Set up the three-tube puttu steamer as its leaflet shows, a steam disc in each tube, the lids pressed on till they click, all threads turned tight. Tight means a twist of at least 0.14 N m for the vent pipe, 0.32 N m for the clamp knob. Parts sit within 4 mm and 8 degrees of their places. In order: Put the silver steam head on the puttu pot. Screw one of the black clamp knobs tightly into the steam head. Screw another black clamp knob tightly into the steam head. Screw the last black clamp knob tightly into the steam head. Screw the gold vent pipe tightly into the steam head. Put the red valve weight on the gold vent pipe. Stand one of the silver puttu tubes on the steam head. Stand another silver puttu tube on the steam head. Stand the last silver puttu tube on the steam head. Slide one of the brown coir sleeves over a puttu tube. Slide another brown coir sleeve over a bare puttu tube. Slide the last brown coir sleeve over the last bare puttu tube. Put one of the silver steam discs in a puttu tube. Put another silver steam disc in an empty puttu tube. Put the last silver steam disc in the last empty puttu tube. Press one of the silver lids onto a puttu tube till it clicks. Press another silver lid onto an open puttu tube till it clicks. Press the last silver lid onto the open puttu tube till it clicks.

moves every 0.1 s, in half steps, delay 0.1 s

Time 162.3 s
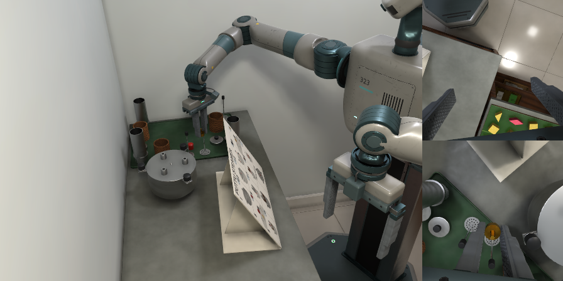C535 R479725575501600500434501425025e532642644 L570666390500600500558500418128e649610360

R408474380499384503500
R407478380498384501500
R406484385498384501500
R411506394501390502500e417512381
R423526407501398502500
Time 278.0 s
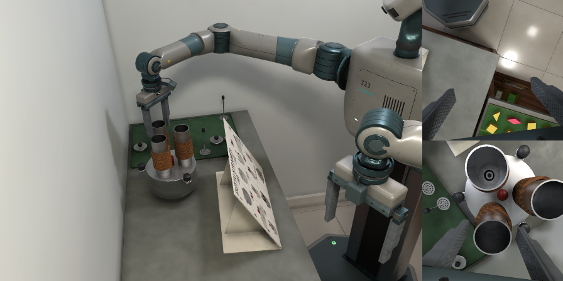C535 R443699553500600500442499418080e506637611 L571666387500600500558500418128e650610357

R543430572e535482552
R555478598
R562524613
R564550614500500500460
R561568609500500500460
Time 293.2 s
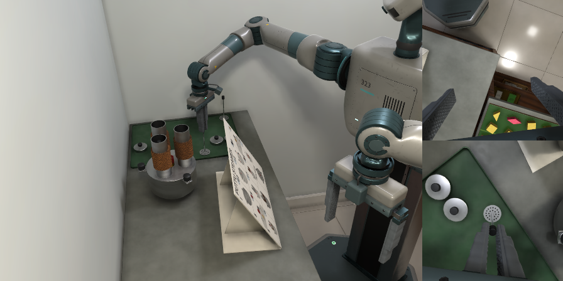C535 R482732595500600499443499418012e545645650 L571666387500600500558500418128e649610357

R502426499e507506504
R504394499e507506504
R502370499e502502501
R501356498e493498496
R495352491502500499500e475492487
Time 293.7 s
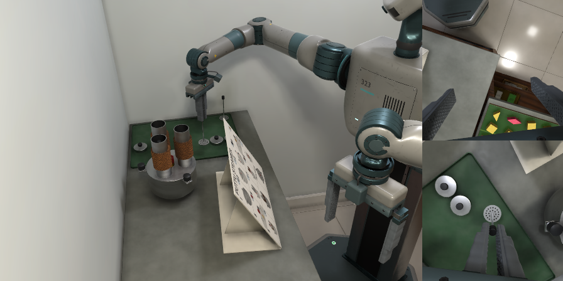C535 R482715595500600499443499418012e547646651 L571666387500600500558500418128e649610357

R486354481
R475360466
R463364453
R450374440
R441384430
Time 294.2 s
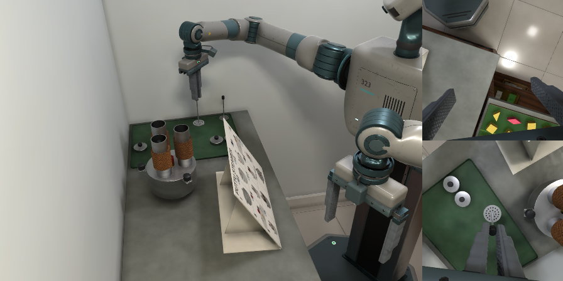C535 R477688590500600500442500418012e540643647 L571666387500600500558500418128e649610357

R434394420
R428404415
R424410410e405442402
R421416407e412440397
R420420403e419440393
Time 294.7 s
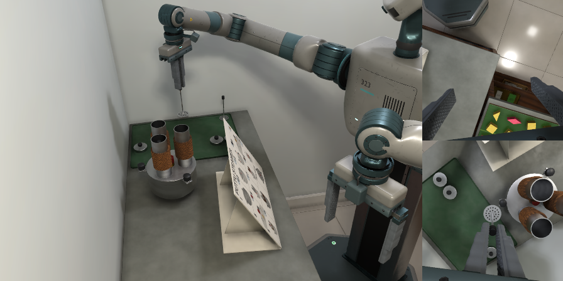C535 R463668575501600500442500418012e521634631 L571666387500600500558500418128e649610357

R419422401e422434384
R421440405e434434386
R427468412e445444396
R441498432
R464522459
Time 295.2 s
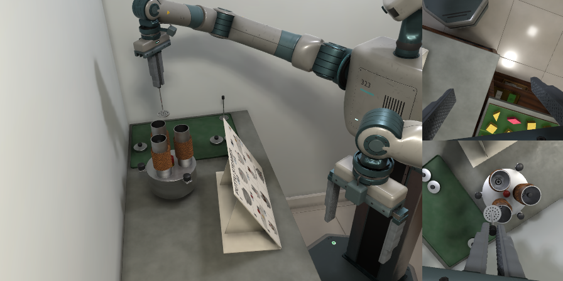C535 R447657556501600500443501418012e507622610 L571666387500600500558500418128e650610357

R484528482
hold
R502508499
hold
hold
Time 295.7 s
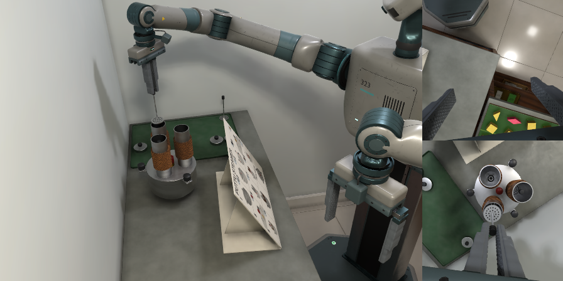C535 R443661553500600500443500418012e504621606 L571666388500600500558500418128e650610357

hold
R504512499
R504526499
R504546499
R502562499
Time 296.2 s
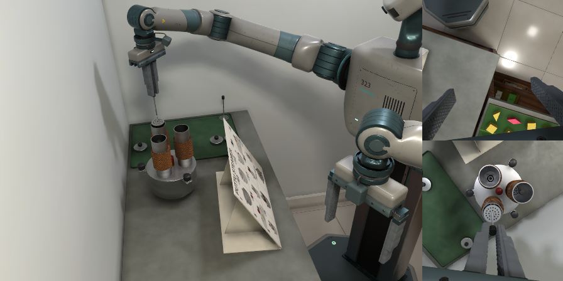C535 R443663552500600500442500418012e504622606 L571666387500600500558500418128e650610357

R502586499
R502606499
R504618499
R504620501
R504608499e500534508
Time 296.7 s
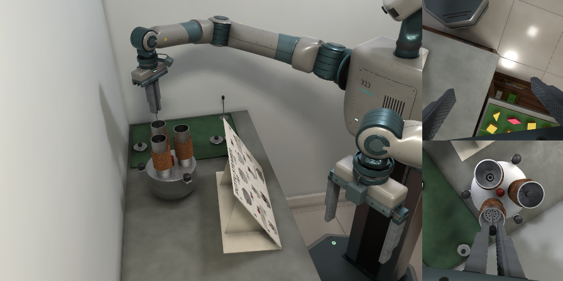C535 R443682552500600500442500418012e505629609 L571666387500600500558500418128e650610357

R504590499e499522502
R504564499e501514502
R504542499
R504522499
hold
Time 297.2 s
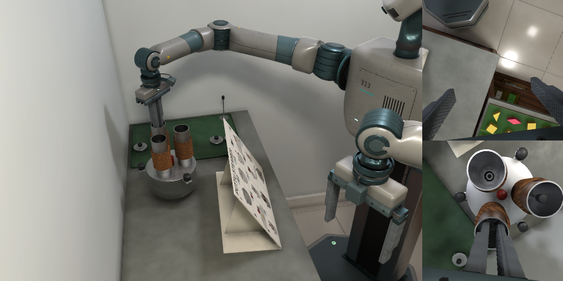C535 R443698552500600500443500418012e505634611 L571666387500600500558500418128e650610357

R502502501
hold
hold
hold
R502500501500500500510
R502500501500500500506
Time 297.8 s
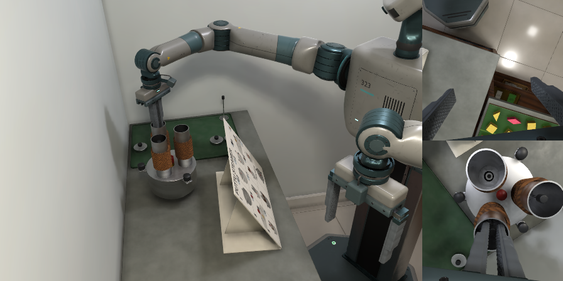C535 R443699552500600500443500418012e505634611 L571666387500600500558500418128e650610357

hold
hold
R504482499
R504456499
R514436519500502500500
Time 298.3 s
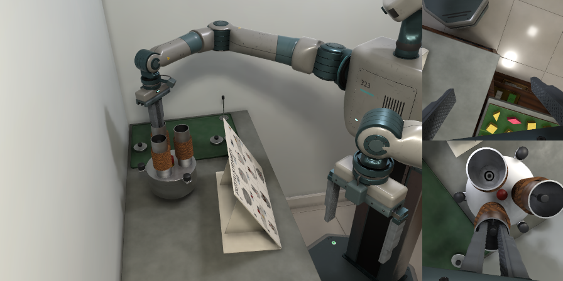C535 R443699552500600500443500418018e505634611 L571666387500600500558500418128e650610357

R532432551500506500500
R552452589500512500500
R565484616500514500500
R571512629500516500512
R572530633500516500500
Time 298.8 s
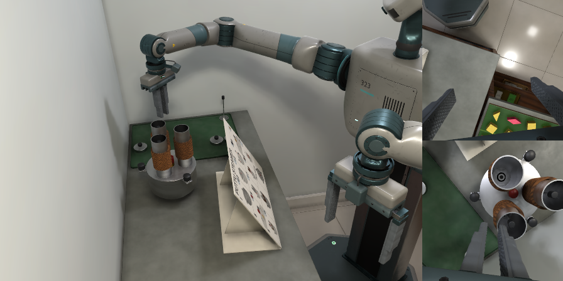C535 R449689563500600500439499421018e512634620 L571666387500600500558500418128e650610357

R574538630500516500500
R574540630502514499500
R575540630502514499500
R574538632501514498500
R574538632499516498500
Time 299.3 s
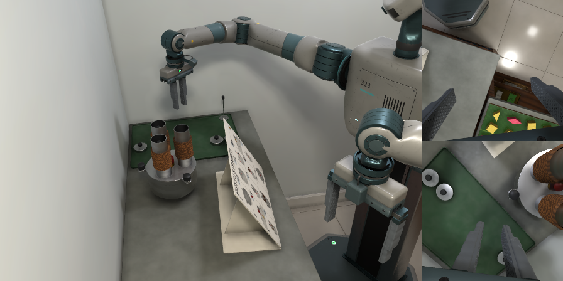C535 R462697589499600500431499428030e530641640 L571666387500600500558500418128e650610357

R574540632499516498500e607534563
R574540632500516500500
R575540630500516500500
R575542630502516499500
R575540630502516499500e609526540
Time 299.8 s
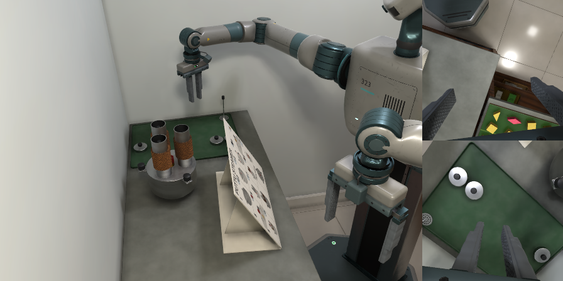C535 R476705615499600499424499435030e552647654 L571666388500600500558500418128e649610357

R574540632502514499500e600526532
R574540632500514500500e601524528
R572540633500516500500e597522523
R574540632500516500500e591516518
R573542628502516499500e581518513
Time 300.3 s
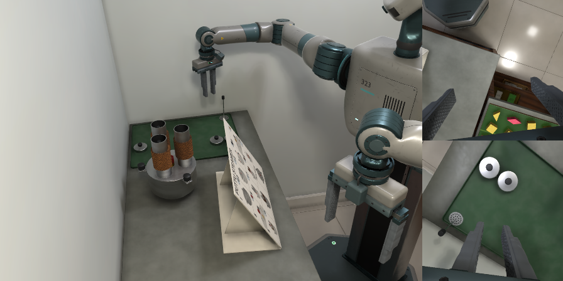C535 R490713641500600499417499444030e573652660 L571666387500600500558500418128e649610357

R569546621502514499500e574516509
R558550601502512499500e558516505
R541550573502510499500e540514502
R526540542
R512524519
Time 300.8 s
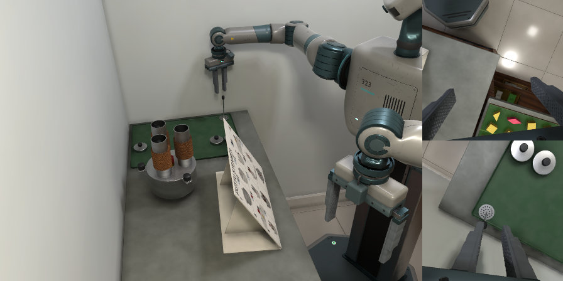C535 R502723663500600499412500452030e587656662 L571666387500600500558500418128e649610357

hold
hold
R504498499501500502500
hold
hold
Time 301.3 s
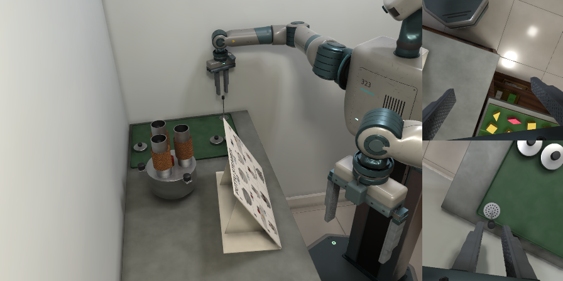C535 R504726665500600500412500453030e589656662 L571666387500600500558500418128e649610357

R504510501
R506522500
R508530500
R506530500
hold
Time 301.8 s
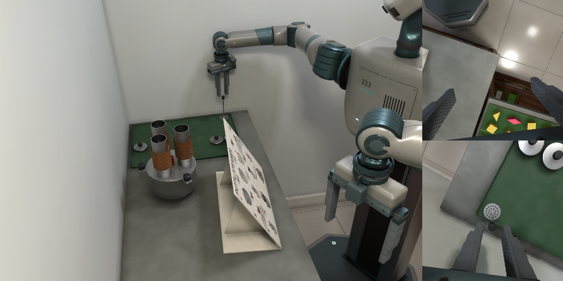C535 R504729665500600500412500453030e589657662 L571666387500600500558500418128e649610357

R504510499
hold
hold
hold
R502498499500500500470
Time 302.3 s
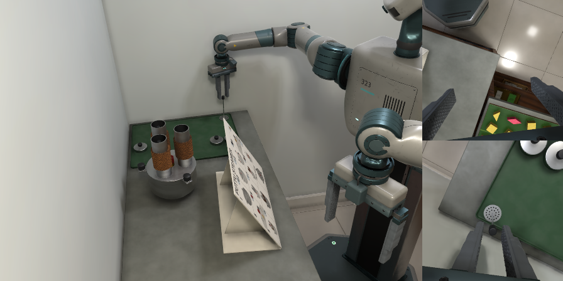C535 R505732665500600500412500453030e590657662 L571666387500600500558500418128e649610357

hold
hold
hold
R502494499
R501472498e500500500
R500446492e496492501
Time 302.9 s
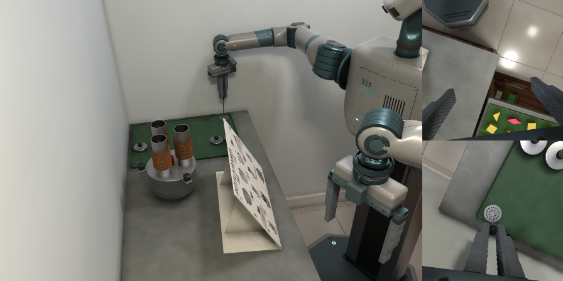C535 R505732665500600500412500453012e589657662 L571666387500600500558500418128e649610357

R493418469e490486501
R487402443e482476501
R476400415e466476500
R470408396e453478498
R467418385e440472495
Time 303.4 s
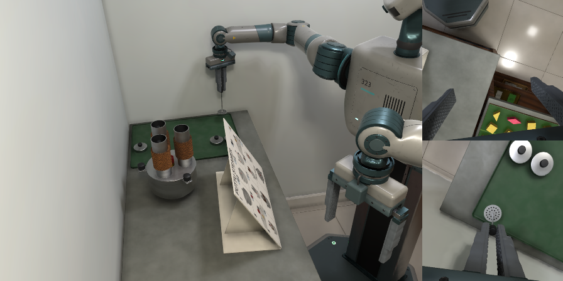C535 R503720660499600500412500453012e588654662 L571666388500600500558500418128e649610357

R463422380e436458495
R464426377e431454492
R464426377e421456487
R464428375e418454484
R464428375e412460479
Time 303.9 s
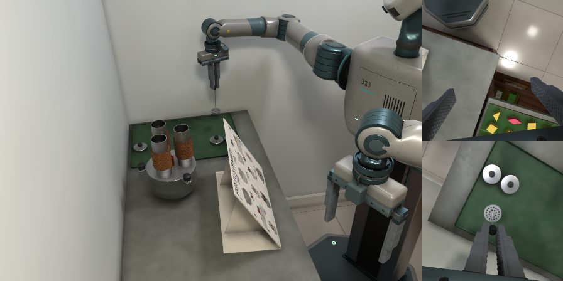C535 R495703636500600501412500453012e575647661 L571666387500600500558500418128e649610357

R464428375e406472473
R464428375
R464426375
R464426377
R464426375
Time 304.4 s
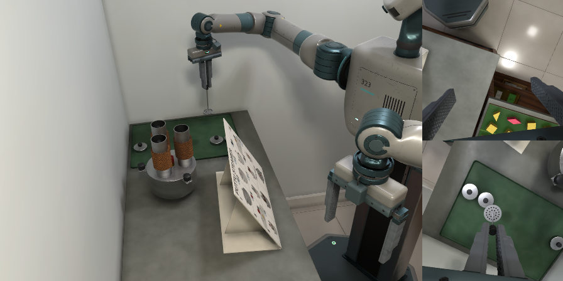C535 R487689611500600500412500453012e557641656 L571666387500600500558500418128e649610357

R464428377
R464428375
R464428377
R464426377
R464426377e394474407
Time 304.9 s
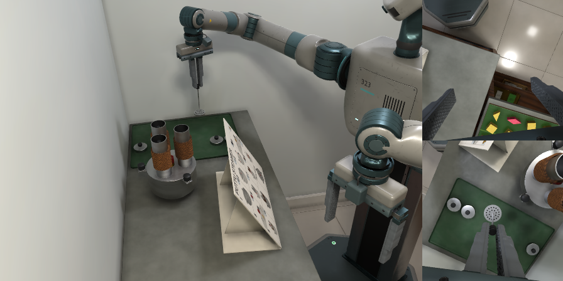C535 R479675587500600500412500453012e535638643 L571666387500600500558500418128e649610357

R464428377e404458404
R465428379e415446407
R465428379e422438403
R464430375e426434397
R465456381e440442406
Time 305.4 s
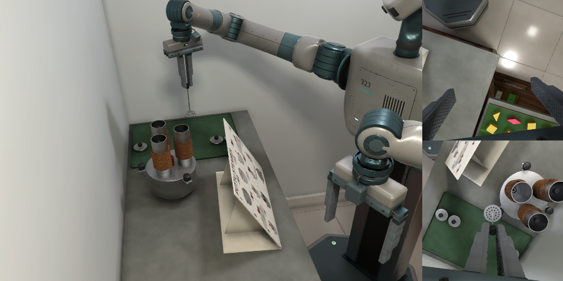C535 R471661563500600500412500453012e516631625 L571666387500600500558500418128e650610357

R469484392
R479512425
R489528457
R497526484
R503516497
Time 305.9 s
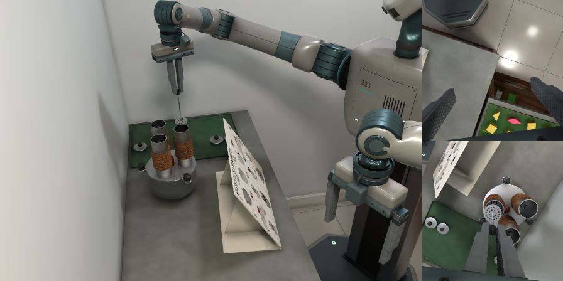C535 R466658545500600501412500453012e507623611 L571666387500600500558500418128e650610357

hold
hold
hold
R501512498
R501526498
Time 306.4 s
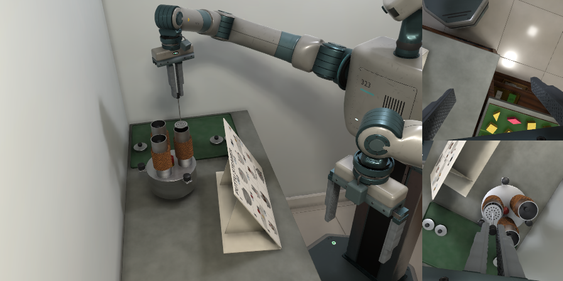C535 R465661544500600500412500453012e507624612 L571666387500600500558500418128e650610357

R501546498
R502564499
R502586499
R502606499
R504618499
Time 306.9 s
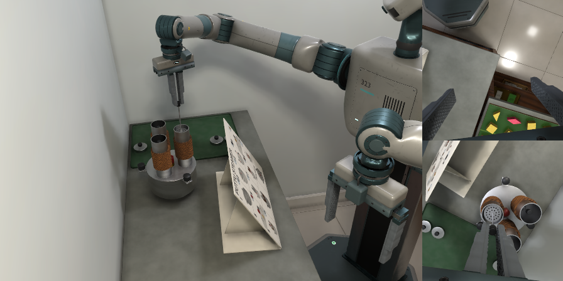C535 R465670543500600500412500453012e507628613 L571666387500600500558500418128e650610357

R504622501
R504608499e506526513
R504590501e502524506
R502566501e501514502
R504544501
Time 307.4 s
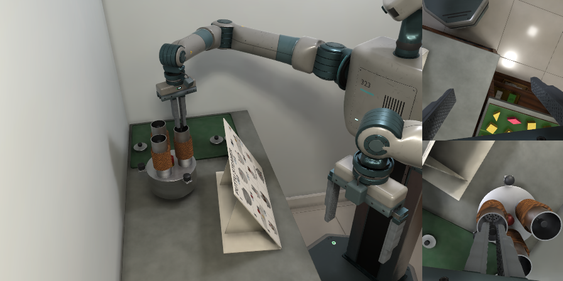C535 R465693543500600500412500453012e509635616 L571666387500600500558500418128e650610357

R504524499
hold
R502502499
hold
hold
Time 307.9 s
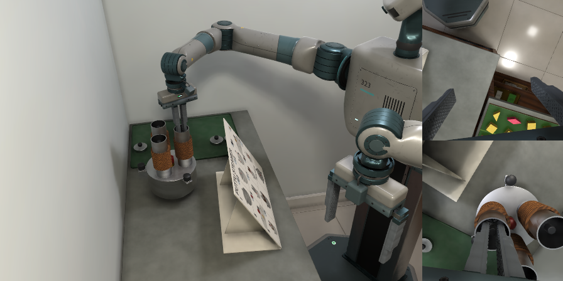C535 R465699543500600500412500453012e509636617 L571666387500600500558500418128e650610357

R502500499500500500510
R502500501500500500506
hold
hold
R504482499
R504458499
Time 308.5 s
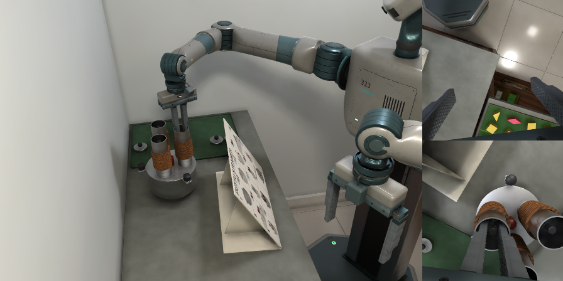C535 R465699543500600500412500453018e509636617 L571666387500600500558500418128e650610357

R508434512500496500500
R518418538500490500500
R532438570500484500500
R543480598500480500500
R549528612500478500520
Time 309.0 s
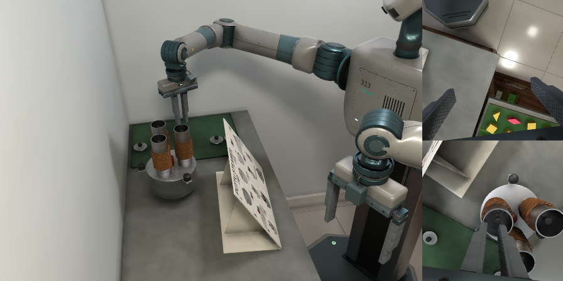C535 R467688548500600500414500449018e511634620 L571666387500600500558500418128e650610357

R550562616500478500500
R550580614500478500500
R549588611500478500500
R550590608500476500500
R550590608500476500500
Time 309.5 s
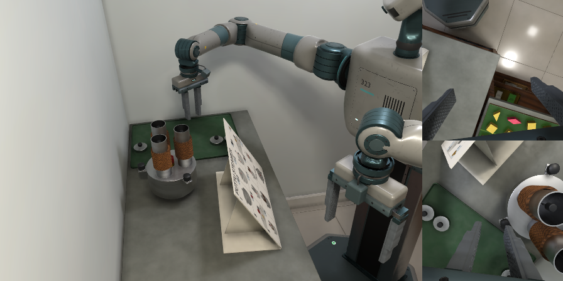C535 R476699570500600499422499437038e527640638 L571666388500600500558500418128e650610357

R550592608502476499500
R548592609502478499500e590516556 Le496500501
R548592609500478500500e589514550
R547592607500478500500e584514543
R547596605500478500500e581506540
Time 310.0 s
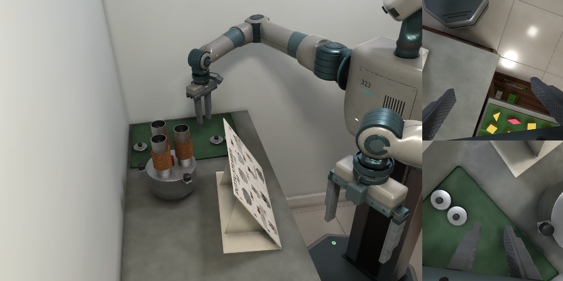C535 R485718591500600500433500425038e546643650 L571666387500600500558500418128e650610357

R545602599501476502500e570502531
R540606590501478502500e553500521
R534610575501478502500e533500513
R526602557500482500500e512500505
R517586536500486500500e495502497
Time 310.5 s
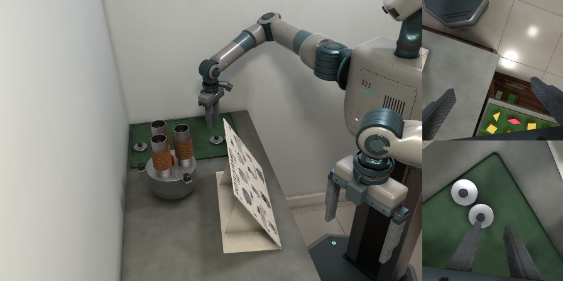C535 R493738610500600499446499416038e559644657 L571666387500600500558500418128e649610357

R510558520e488502495
R504530507501496502500e491500497
Re495504497
hold
hold
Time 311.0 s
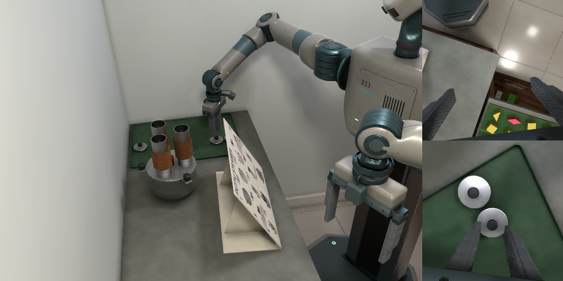C535 R494750615500600499451499413038e559644656 L571666387500600500558500418128e649610357

hold
hold
R502516499
R504532501
R504542501
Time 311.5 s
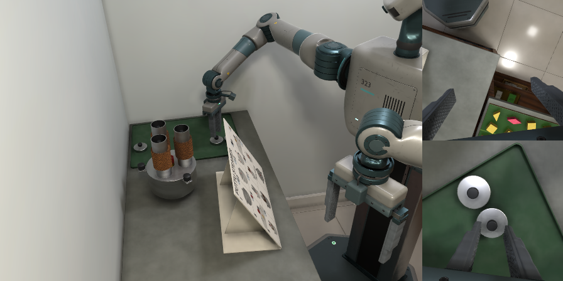C535 R494751615500600499451499413038e559645656 L571666387500600500558500418128e649610357

R505540503
R504526501
hold
hold
hold
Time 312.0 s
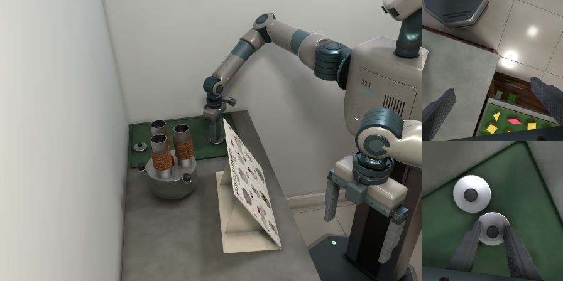C535 R495758615500600499451499413038e555645655 L571666387500600500558500418128e649610357

hold
R502498499500500500462
hold
hold
hold
R502484499
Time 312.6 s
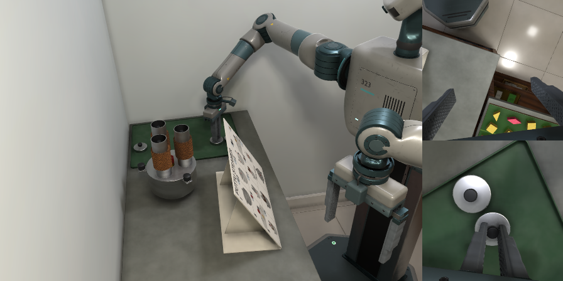C535 R495758615500600499451499413018e555645655 L571666387500600500558500418128e649610357

R502462499
R502430499e529496512
R501396498499498498500e538498515
R497372490e533498513
R491358478499500496500e516500505
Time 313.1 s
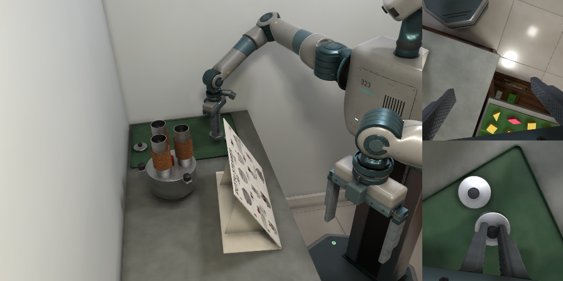C535 R495747615500600499451499413018e559644657 L571666387500600500558500418128e649610357

R482360462498500494500e491500497
R470364444
R460376431498500494500
R451384417
R446396406499500496500
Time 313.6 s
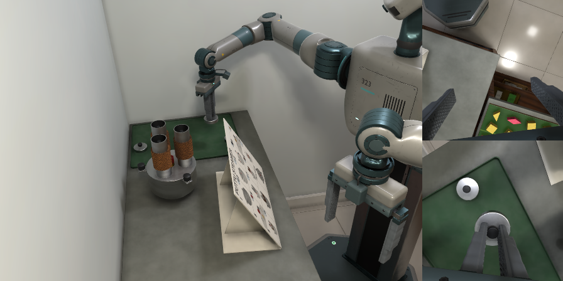C535 R489721606503600498451500413018e558644656 L571666387500600500558500418128e649609357

R442406399499500496500
R438414394497500497500
R435420390497500497500
R434422388497500497500
R434424388499500496500
